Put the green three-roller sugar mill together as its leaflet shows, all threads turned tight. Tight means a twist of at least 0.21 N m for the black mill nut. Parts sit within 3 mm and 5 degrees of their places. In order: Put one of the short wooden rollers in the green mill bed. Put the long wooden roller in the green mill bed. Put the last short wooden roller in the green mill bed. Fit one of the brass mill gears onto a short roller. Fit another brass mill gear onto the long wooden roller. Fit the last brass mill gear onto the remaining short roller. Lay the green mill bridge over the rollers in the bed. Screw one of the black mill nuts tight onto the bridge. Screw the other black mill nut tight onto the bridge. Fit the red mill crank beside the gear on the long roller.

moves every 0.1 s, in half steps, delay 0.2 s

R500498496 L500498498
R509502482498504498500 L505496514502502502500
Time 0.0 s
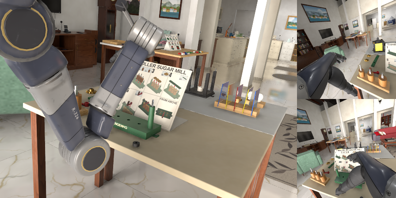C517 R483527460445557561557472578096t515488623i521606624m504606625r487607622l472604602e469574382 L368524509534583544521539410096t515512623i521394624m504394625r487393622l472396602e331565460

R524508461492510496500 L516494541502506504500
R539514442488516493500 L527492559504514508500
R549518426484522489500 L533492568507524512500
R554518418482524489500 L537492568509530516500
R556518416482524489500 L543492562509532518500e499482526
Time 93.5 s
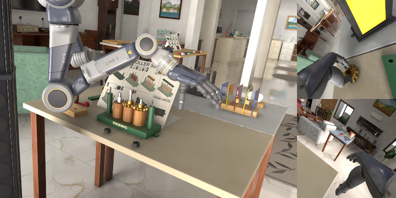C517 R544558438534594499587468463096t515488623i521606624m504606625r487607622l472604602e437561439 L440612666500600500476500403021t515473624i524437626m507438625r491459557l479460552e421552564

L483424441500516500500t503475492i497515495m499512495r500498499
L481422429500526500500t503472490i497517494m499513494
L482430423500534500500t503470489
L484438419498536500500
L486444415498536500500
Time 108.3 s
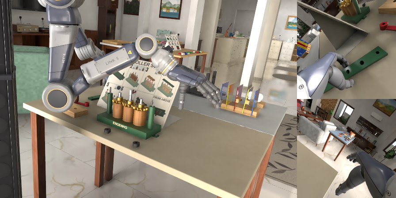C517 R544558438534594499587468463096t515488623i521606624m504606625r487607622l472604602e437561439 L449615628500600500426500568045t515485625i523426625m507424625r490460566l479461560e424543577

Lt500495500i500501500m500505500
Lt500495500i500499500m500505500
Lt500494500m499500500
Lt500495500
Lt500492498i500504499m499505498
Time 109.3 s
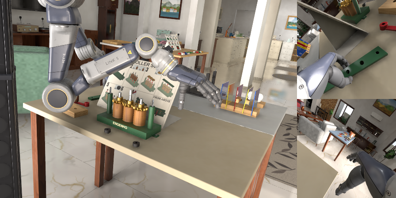C517 R544558438534594499587468463096t515488623i521606624m504606625r487607622l472604602e437561439 L449615628500600500426500568030t515476624i524431625m507431625r490460564l479461558e424543577

L492472494500496498500l500500498
L485446487500490498500r500500497l500500498
L481434485500478500500
L479432481500468500500r500499497l500499498
L479438481500464500500
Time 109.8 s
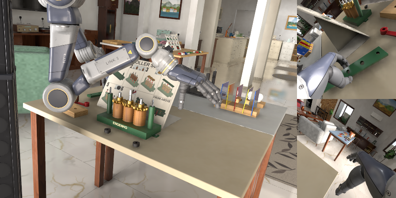C517 R544558438534594499587468463096t515488623i521606624m504606625r487607622l472604602e437561439 L447608626500600500422500563030t515475624i524431625m507431625r490460560l479461554e425546573

L481446483500462500500
L483450483500462500500i497519494r499499499l500499498
L483450483500462500500
L483450481500462500500
L483450479500464500500r500499499e502510464
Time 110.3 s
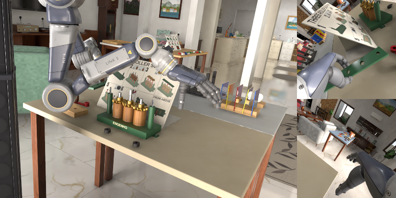C517 R544558438534594499587468463096t515488623i521606624m504606625r487607622l472604602e437561439 L442594622500600500405500532030t515475624i524431625m507431625r490459557l479459552e425552561

L485450477500464500500e502510464
L487450477500462500500e496510462
L491450478500462500500e492510462
L493452474500462500500e488510459
L495452470500464500500e482512457
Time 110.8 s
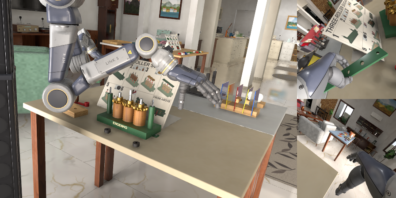C517 R544558438534594499587468463096t515488623i521606624m504606625r487607622l472604602e437561439 L438582616500600500400500496030t515475624i523431625m507431625r490458556l478459551e423555550

L497454470500464500500e476512457
L504458466500462500500e464512454
L508460464500462500500e450514454
L512462463498462500500e430516463
L514466461498462500500e405512474
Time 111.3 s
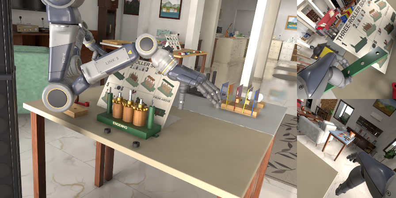C517 R544558438534594499587468463096t515488623i521606624m504606625r487607622l472604602e437561439 L439571608500600500408500461030t515475624i523431625m507431625r490458556l478459551e416559538

L518470459500462500500e390504489
L522472459500462498500e400498503
L526472457500460498500e423496514
L528478453500462500500e463498514
L541480442500468500500e498502510
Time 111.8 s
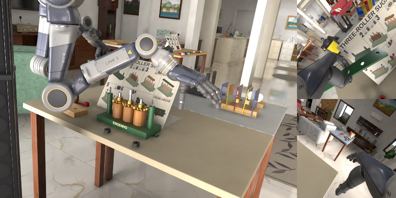C517 R544558438534594499587468463096t515488623i521606624m504606625r487607622l472604602e437561439 L444563598500600500428500431030t515475624i523431625m507431625r490458556l478459551e390560533

L553478426498476498500e524506505
L560480417498486498500e540508502
L562484413e548508496
L562488411e553508488
L560494411e553504480
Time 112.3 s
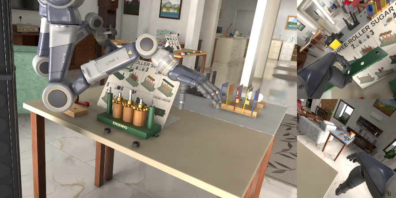C517 R544558438534594499587468463096t515488623i521606624m504606625r487607622l472604602e437561439 L458559579501600500445500417030t515475624i523431625m507431625r490458556l478459551e388560536

L564496407e555502477
L563500403e551498470
L556504407e544498468
L552508406e540496466
L546512404e536494468
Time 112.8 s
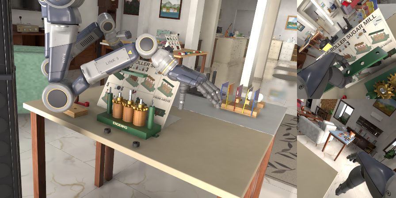C517 R544558438534594499587468463096t515488623i521606624m504606625r487607622l472604602e437561439 L476560554500600500445500416030t515475624i523431625m507431625r490458556l478459551e401560532

L540516404e530492467
L532518413e523492469
L523520425
L512524453
L503524480
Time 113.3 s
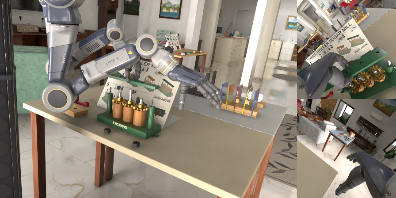C517 R544558437534594499587468463096t515488623i521606624m504606625r487607622l472604602e437561439 L488565529500600500445500416030t515475624i523431625m507431625r490458556l478459551e409559523

L498514496
hold
hold
hold
hold
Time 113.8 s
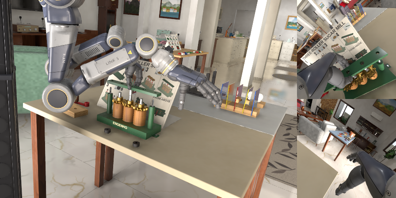C517 R544558437534594499587468463096t515488623i521606624m504606625r487607622l472604602e437561439 L489570524500600500445500417030t515475624i523431625m507431625r490458556l478459551e409559522

L496494502
L494492504
hold
hold
hold
hold
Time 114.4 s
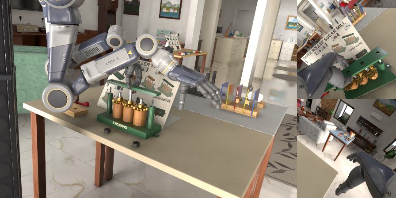C517 R544558437534594499587468463096t515488623i521606624m504606625r487607622l472604602e437561439 L489570524500600500445500417030t515475624i523431625m507431625r490458556l478459551e409559523

L494498500
L490500498
L490502498
L494502500
L498504500t505462484r500499499l500499500
L498504500500500502500
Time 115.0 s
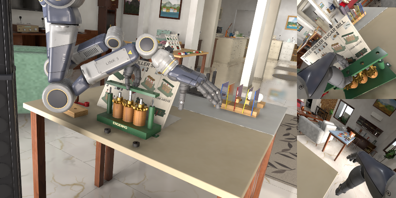C517 R544558437534594499587468463096t515488623i521606624m504606625r487607622l472604602e437561439 L488572524500600500445500417030t515475624i523431625m507431625r490458556l478459551e408559524

L498504502
L498502502
L496500500
hold
hold
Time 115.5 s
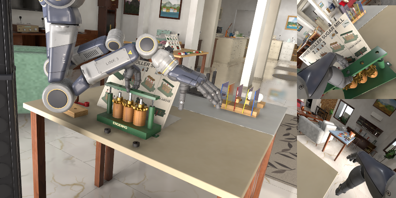C517 R544558437534594499587468463096t515488623i521606624m504606625r487607622l472604602e437561439 L488574524499600500445499417030t516476624i523431625m507431625r490457556l478458551e407559524

hold
hold
L498496502500502500500
hold
L496496502500502498500
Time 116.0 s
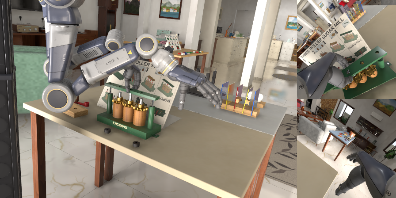C517 R544558437534594499587468463096t515488623i521606624m504606625r487607622l472604602e437561439 L488574524499600500445499417030t516476624i523431625m507431625r490457556l478458551e407559524

L496498500500504498500
L496502500
L498504500
L498506500
L498506500
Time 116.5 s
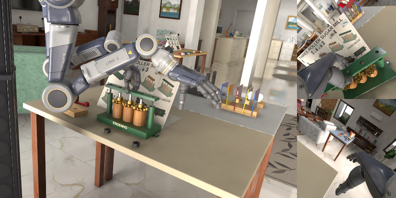C517 R544558437534594499587468463096t515488623i521606624m504606625r487607622l472604602e437561439 L487576524500600500443500418030t516476624i523431625m507431625r490457556l478458551e406560526

L498506500
L496504500t503462484m498521492
L496504500
L498506500
L498506500
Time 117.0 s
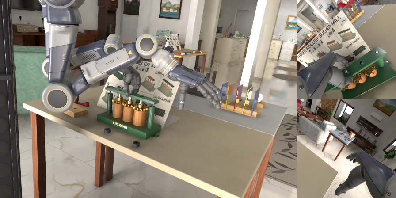C517 R544558437534594499587468463096t515488623i521606624m504606625r487607622l472604602e437561439 L487579524500600500443500418030t516476624i523431625m506431625r490457556l478458551e405560527

L498504502
L498504500
L496506500
L496506500
L498502502
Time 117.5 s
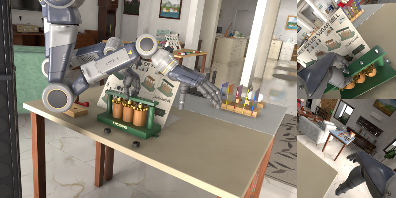C517 R544558437534594499587468463096t515488623i521606624m504606625r487607622l472604602e437561439 L488582524500600500443500418030t516476624i523431625m506431626r490457556l478458551e404560528

hold
hold
L498494500t502462484
hold
hold
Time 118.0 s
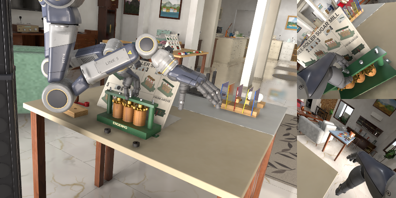C517 R544558437534594499587468463096t515488623i521606624m504606625r487607622l472604602e437561439 L488583524500600500443500418030t516476624i523431625m506431626r490457556l478458551e403560528

hold
hold
L498500500t501478494i499511498m500512496
L498502502t500498500i500501500m500501500
Lt500501500i500499500m500499500
Lt500502500i500497500m500497500
